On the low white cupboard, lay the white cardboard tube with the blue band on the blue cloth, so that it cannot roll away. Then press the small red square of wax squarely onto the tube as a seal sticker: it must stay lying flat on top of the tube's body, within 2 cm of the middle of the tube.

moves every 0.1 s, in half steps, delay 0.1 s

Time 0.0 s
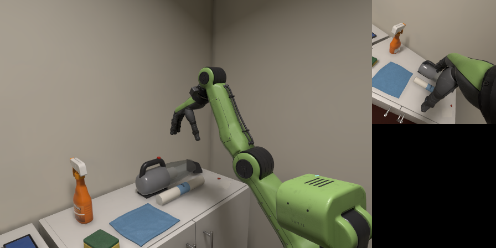C512 R498557458500600500428500569096t515488623i521606624m504606625r487607622e547567414

hold
R500498500
R500492500e500492500
R500484500e498486502
R500476500e496478502
R500468500e498468500
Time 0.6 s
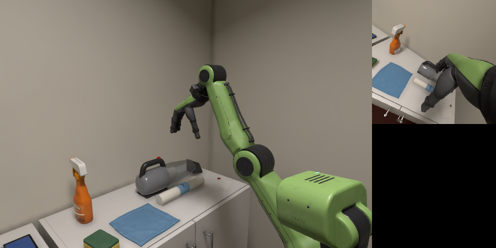C512 R498555458500600500428500569096t515488623i521606624m504606625r487607622e547566414

R500460498e500460500
R500452500e509444491
R498446500e522428479
R500442500e524424479
R500446498e511440489
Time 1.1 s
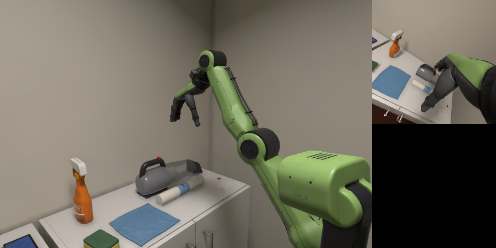C512 R498543458500600500428500569096t515488623i521606624m504606625r487607622e549553412

R498450500e502450498
R496450502e500452500
R498450502e500454500
R500448500e502450498
R500450500e502452498
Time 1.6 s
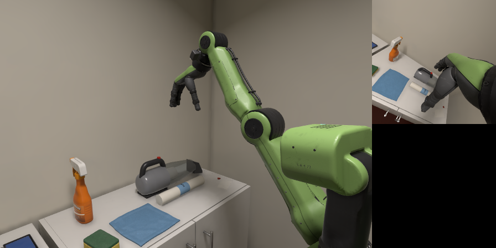C512 R498530458499600500428499569096t515488623i521606624m504606625r487607622e550539410

R500450500e502452498
R498450500e500452500
R498450502e502452500
R498452502e496456502
R500452500e498456502
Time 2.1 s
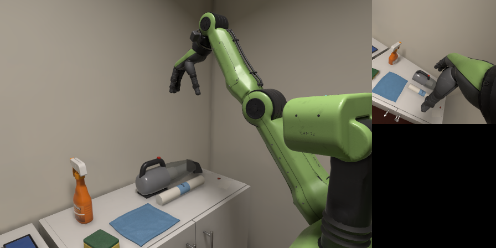C512 R498518458499600500428499569096t515488623i521606624m504606625r487607622e551526410

R498452500e498454500
R500450500e502452498
R500450500e500452500
R500450500e500454500
R498448500e502450498
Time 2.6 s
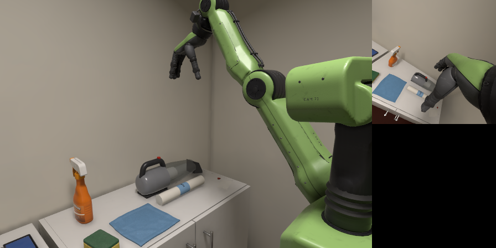C512 R498505458499600500428500569096t515488623i521606624m504606625r487607622e550514410

R498450500e502452498
R500448500e502452498
R500450500e502452500
R498450502e502452500
R498452502e498456502
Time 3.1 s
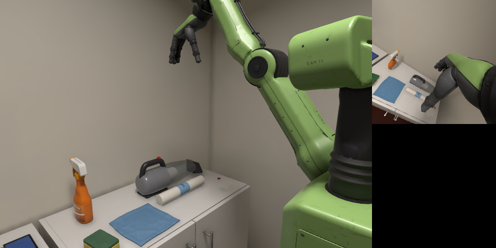C512 R498493458499600500428499569096t515488623i521606624m504606625r487607622e551501410

R498450500e500454500
R500450500e502452500
R500450500e500452500
R500454500e493462507
R498462500e477482523
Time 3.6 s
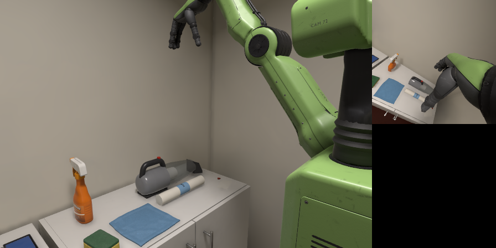C512 R499480458499600500428500569096t515488623i521606624m504606625r487607622e551489410

R498470500e473494526
R498480500e486492514
R500486500e498488502
Re502492498
hold
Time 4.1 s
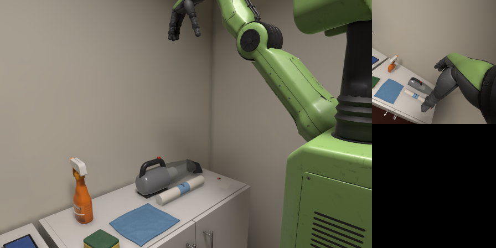C512 R498474458500600500428500569096t515488623i521606624m504606625r487607622e546485414

hold
hold
hold
R493512511t500505501i500496501m500495500r500495500
R485528524t500512501i500488501m500488500r500488500
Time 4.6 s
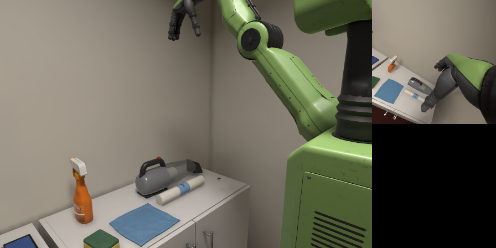C512 R498474458500600500428500569096t515488623i521605624m504606625r487606622e547485414

R475548539502500500500t500512501i500487501m500488500r500488500
R470560550t500513500i500489500m500488500r500488500
R466574555504500501500t500505500i500499500m500499500r500494500
R468582554506502503500t501519500i500490500m500494500r500494500
R470590552508502503500t500502500i500499500m500499500
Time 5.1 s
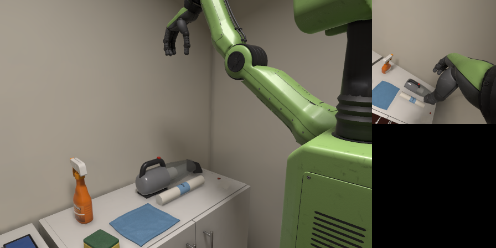C512 R491489470499600503428498569072t515505624i521591626m504592625r488590622e540497422

R474594552508502503500t501517499i500491500m500493500
R477598545509502505500t499494500i500501500m500497500
R483598540511502505500
R486602536511502505500
R488602534513504506500
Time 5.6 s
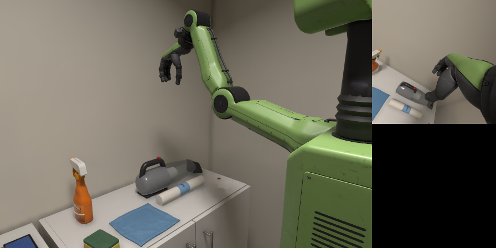C512 R485513482495599511430489570062t515509625i521586626m504586625r488587622e533526432

R492606529513504506500
R495606527513504506500
R499606522513502504500
R500608518513502506500
R504608516513502506500
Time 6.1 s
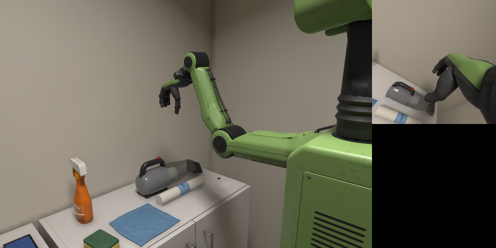C512 R484540489490597523432477570064t514507625i521587626m504586625r488587622e534556435

R508610513513504506500
R511608509513502506500
R515610504515502506500
R516610502515502506500
R520610500513502506500
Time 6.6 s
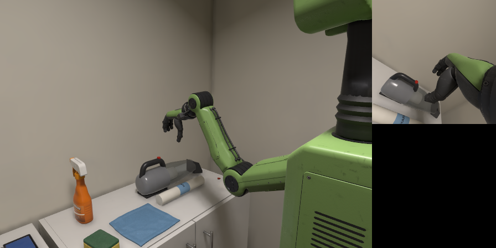C512 R486568492485593535436464568064t514507625i521587626m504586625r488587622e543586430

R522608497513500506500
R526608495513500506500
R527606493513500508500
R529604492513500508500
R529598490511498507500
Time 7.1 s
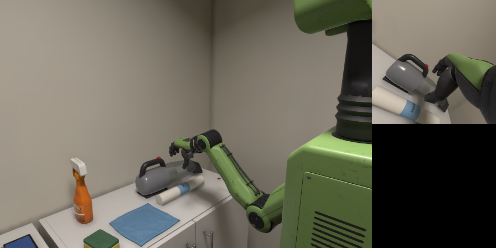C512 R493598492479586546439451562064t514507625i521587626m504586625r488587622e564612417

R527586491509498505500
R521566491507498505500
R515548494504498503500
R510526497
R504510498502500500500
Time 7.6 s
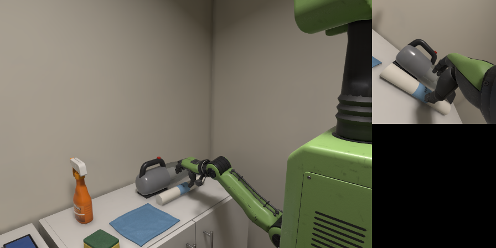C512 R498614490475583551440446559064t514507625i521587626m504586625r488587622e575619410

hold
hold
R495518509
R492538517498500500500
R489548522
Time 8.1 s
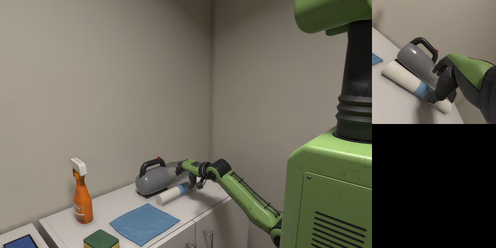C512 R497616491475582551440446558064t514507625i521587626m504586625r488587622e576620410

R489544522498500502500
R492536517
R494528513
R497516506
hold
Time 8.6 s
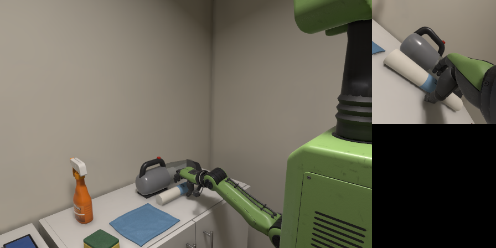C512 R495626495474583550440446559064t514507625i521587626m504586625r488587622e575620410

hold
R500504502t501502500i500497500m500496500r500496500
R499504504t501503500m500495500r500495500
R499506504t501503500i500496500m500495500r500495500
R497508504t500504500i500496500m500495500r500495500
R499508504t500503500i500496500m500495500r500495500
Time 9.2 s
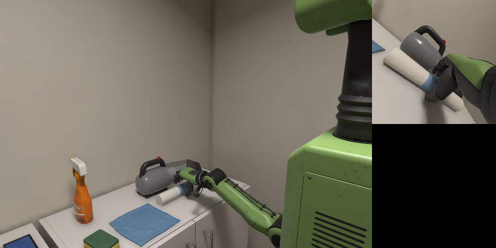C512 R495627496474583550440446559057t515511625i521584626m504582625r488582622e574619410

R499510504t500504500i500496500m500495500r500495500
Rt501504500i500495500m500495500r500495500
Rt501504500i500495500m500495500r500495500
Rt501504500i500494500m500495500r500495500
Rt500504500i500494500m500500499r500495500
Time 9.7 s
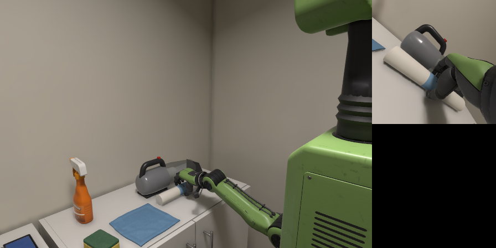C512 R495628497474583550440446559043t515518624i521576626m504575626r488575622e574619410

Rt501500500i500498500m500499500r500495500
Rt501506499i500497499m500497499r500499500
R500500500t501511498i500494498m500495499r500498499
R498488496498500498500t501515497i500492498m500495499r500497499
R493472491498500496500r500498499
R481456476497496494500t501515497i500492499m500495499
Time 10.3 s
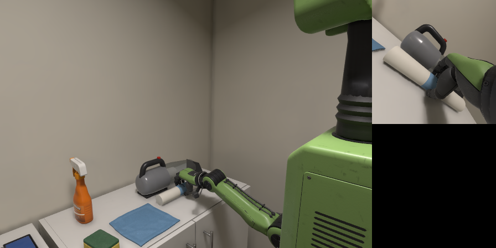C512 R494627496475583550440446559039t515519624i521573625m504573625r487571622e574619410

R469452460495492491500
R454464441493488489500t500514497
R443482429488484487500
R440492423489482489500
R442494425489482489500
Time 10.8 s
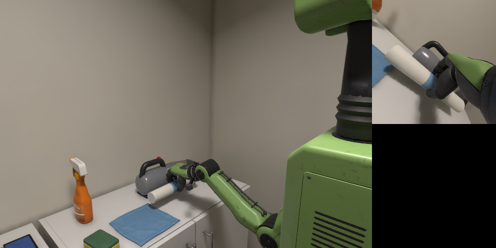C512 R486619485478588543431455557038t516520624i521573625m504573625r487571621e563618407

R447496430491482491500
R449496434491482491500
R454498439493482491500
R457498445493482493500
R462502450495484493500
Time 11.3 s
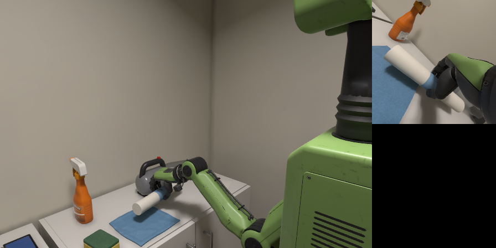C512 R473618467480592532419466548038t516520624i521573625m504573625r487571621e551616399

R466508456495486493500
R473518465495488495500
R481524474497490494500t499514497
R488528483497494494500
R493526489498496496500
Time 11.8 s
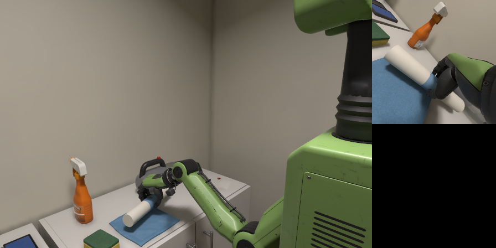C512 R465621457482595526412472539038t515520624i521573625m504573625r487571621e544615394

R495522495
R498516496
hold
hold
hold
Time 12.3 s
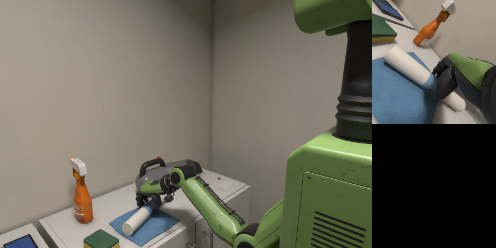C512 R464626456483595525411474538038t515520624i521573625m504573625r487571621e545615392

R500502500t500511498i500494499m500496499r500499500
Rt500504500i500498500m500499500
R500500500t500499500i500501500m500501500r500501500
Rt500498500i500502500m500502500r500502500
Rt500497500i500503500m500503500r500504500
Rt500496500i500504500m500504500r500505500
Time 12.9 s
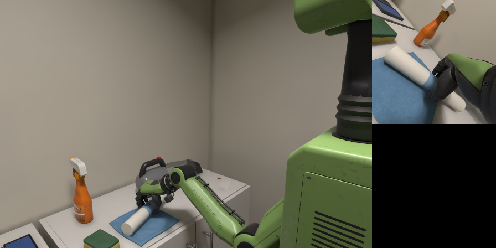C512 R464626456483595525411474538043t515517624i521575626m504575625r487573621e545615392

Rt500492500i500509500m500509500r500511500
hold
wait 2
Rr500501500
hold
R500498500
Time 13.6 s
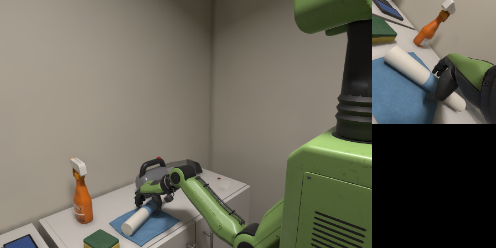C512 R464626456483595525411474538060t515509624i521584626m504584625r487584621e545615392

hold
R500496500
R502486498
R503476496
R504462498
R506454499
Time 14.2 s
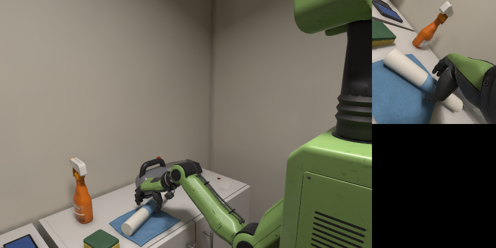C512 R464623455483595525411474538060t515509624i521584626m504584625r487584621e544615392

R503444510
R502444518502500498500
R501452522502502498500
R500464520
R499480512
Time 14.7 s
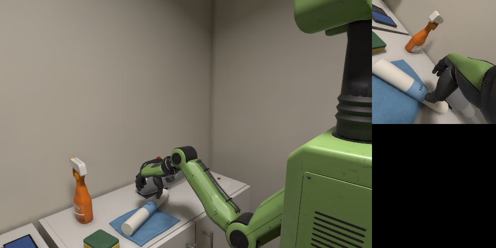C512 R465610459484595526411474539060t515509624i521584626m504584625r487584621e541610398

hold
R500500502500500500500
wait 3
Ri499501500m500499500
Rt500495501i498506501m500488496r500494499
Rt500488501i496514500m501471481r501474489
Rt500482499i495518498m502465463r502457465
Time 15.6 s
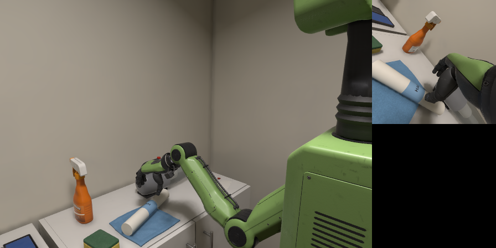C512 R465608460484595526411475539061t515508624i520587626m504581624r487583621e540609400

Rt501485498i496514497m502475461r502465451
Rm501489473r502485460
Rt500496499
Rm500499493r500501493
Rr500500498
